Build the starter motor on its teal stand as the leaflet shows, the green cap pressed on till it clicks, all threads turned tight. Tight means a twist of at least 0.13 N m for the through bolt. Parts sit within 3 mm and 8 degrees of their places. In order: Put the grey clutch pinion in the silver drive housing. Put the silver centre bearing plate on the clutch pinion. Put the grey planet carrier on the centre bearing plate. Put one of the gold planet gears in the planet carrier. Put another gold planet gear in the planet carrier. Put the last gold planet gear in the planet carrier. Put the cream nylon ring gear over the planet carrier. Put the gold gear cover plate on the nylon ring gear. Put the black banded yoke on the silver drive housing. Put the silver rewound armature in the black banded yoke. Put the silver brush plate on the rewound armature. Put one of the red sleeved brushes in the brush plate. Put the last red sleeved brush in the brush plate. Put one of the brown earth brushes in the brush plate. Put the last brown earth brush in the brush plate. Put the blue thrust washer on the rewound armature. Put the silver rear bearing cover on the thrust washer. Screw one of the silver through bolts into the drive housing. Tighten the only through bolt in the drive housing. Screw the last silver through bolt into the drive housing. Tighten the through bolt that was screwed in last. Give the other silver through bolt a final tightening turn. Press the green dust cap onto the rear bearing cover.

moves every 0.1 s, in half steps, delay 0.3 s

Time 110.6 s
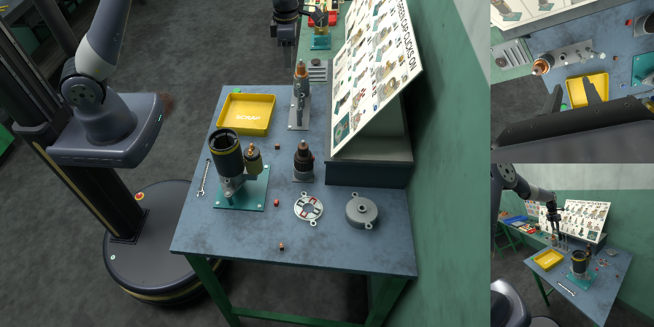C549 R520649474499600499484499401041e440561457

R523522539
R510520515
R502510504
hold
hold
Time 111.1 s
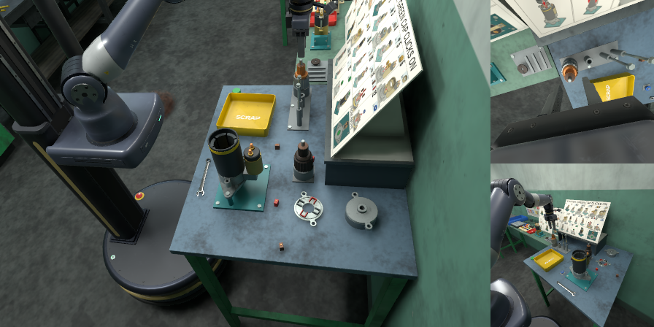C549 R530655490499600500481499402041e451577466

hold
hold
hold
R498498496
R498496496
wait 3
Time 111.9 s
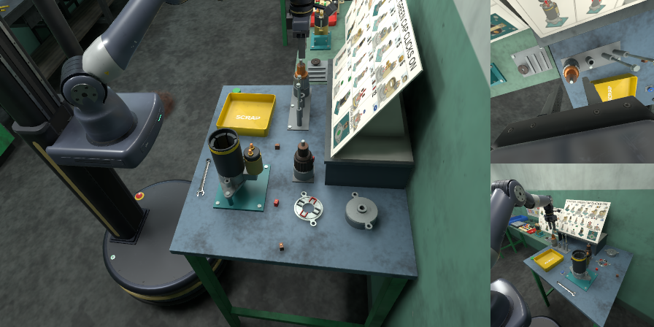C549 R531656491500600500481500402041e451578467

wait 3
R494506500
R493516502
R493530504
R492542506
R494546503
R497542500
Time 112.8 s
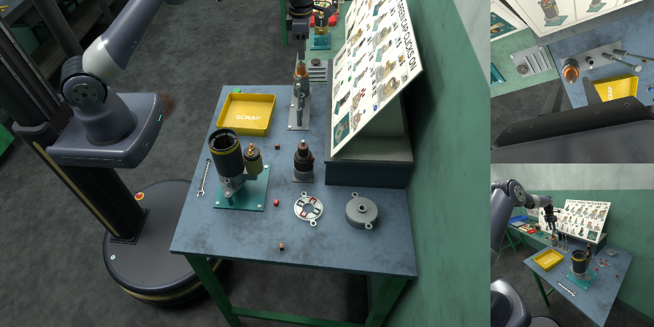C549 R530658491500600500481500402041e451578467

R497536497
R497522497
R499510499
hold
hold
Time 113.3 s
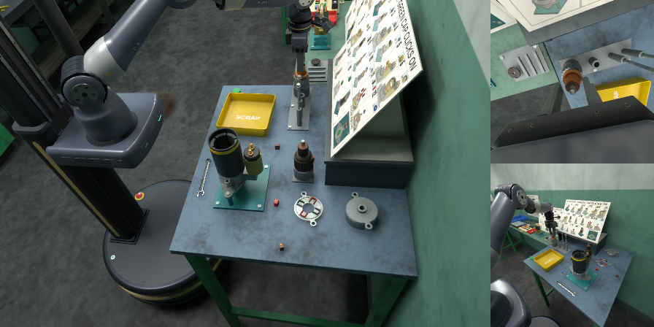C549 R530669492500600500481500402041e453581468

R497498497499500499478
hold
R497498500
hold
hold
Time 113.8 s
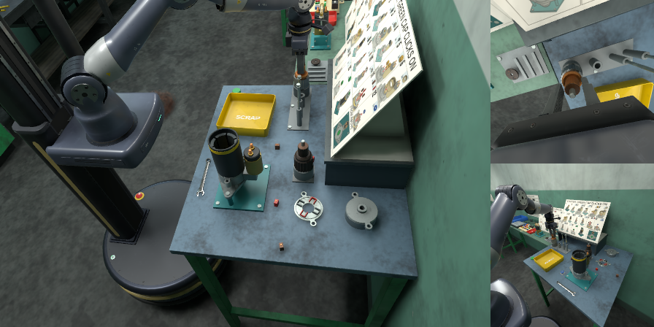C549 R530671492500600499481499402032e453582468

hold
R499486499
R499472499
R497446497
R496430496
R490426485501500499500
R481434468
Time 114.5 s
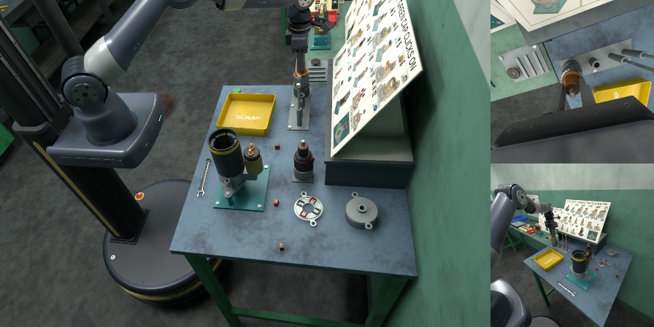C549 R530669492500600499481499402028e453581468

R466442446
R455448432
R447450422
R447452416
R447452416
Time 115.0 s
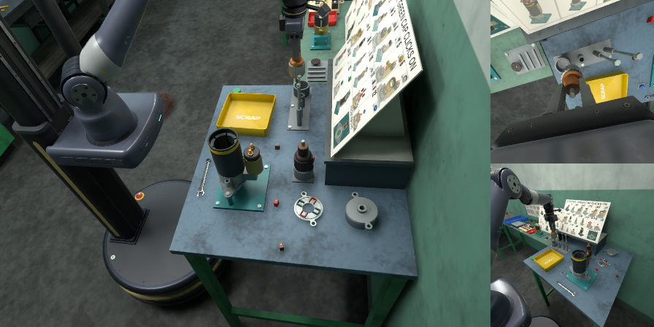C549 R524652483500600500481500402028e446570464

R447452419
R446452418
R449452418
R449452418
R447452419
